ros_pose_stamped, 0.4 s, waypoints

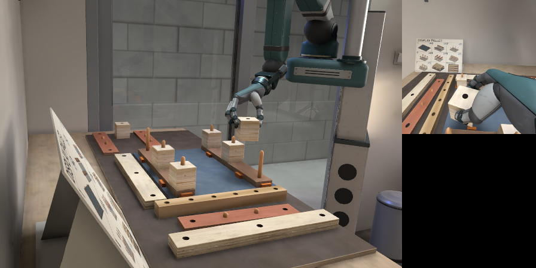R 200 449 197, -30 56 -77, 88 47 0, 50, tips 15 13 124, 23 78 125, 7 78 126. Base. Camera -51 1488 414, 34 -91 -24, -93 -36 5
pose: {position: {x: 0.2000, y: 0.4491, z: 0.1973}, orientation: {x: -0.483, y: -0.808, z: -0.174, w: 0.289}}
gripper: {position: 0.0499}
thumb: {thumb_x: 0.0152, thumb_y: 0.0134, thumb_z: 0.1244}
index: {index_x: 0.0234, index_y: 0.0783, index_z: 0.1255}
middle: {middle_x: 0.0065, middle_y: 0.0784, middle_z: 0.1256}
base: {forward: 0.0000, left: 0.0000, turn_left: 0.000}

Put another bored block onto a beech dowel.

pose: {position: {x: 0.1506, y: 0.4562, z: 0.1873}, orientation: {x: -0.440, y: -0.831, z: -0.162, w: 0.299}}
gripper: {position: 0.0355}
thumb: {thumb_x: 0.0162, thumb_y: 0.0286, thumb_z: 0.1225}
index: {index_x: 0.0227, index_y: 0.0700, index_z: 0.1246}
middle: {middle_x: 0.0064, middle_y: 0.0702, middle_z: 0.1240}
